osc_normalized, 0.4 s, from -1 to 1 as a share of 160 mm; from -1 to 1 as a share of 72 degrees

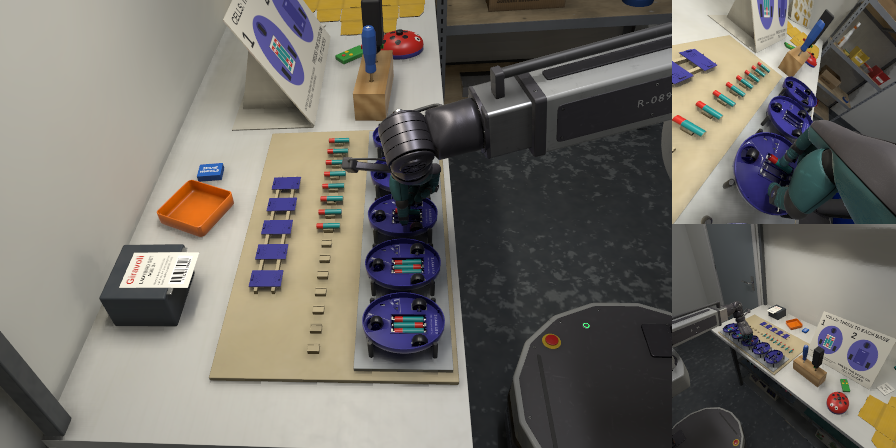R 561 24 62, 2 12 -99, -12 -99 -12, 9, tips 15 27 122, 15 68 123, 7 34 84, -9 31 77, -18 32 69. Base. Camera 546 790 778, 13 -71 -69, -99 -8 -10

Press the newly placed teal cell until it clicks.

[-0.003, -0.005, -0.083, 0.000, 0.000, 0.000, 0.78, 0.000, 0.000, 0.000, 0.000, 0.000, 0.000, 0.000, 0.013, 0.004, 0.000, 0.000, 0.000, 0.000, 0.000, 0.000, 0.000, 0.000, 0.000]
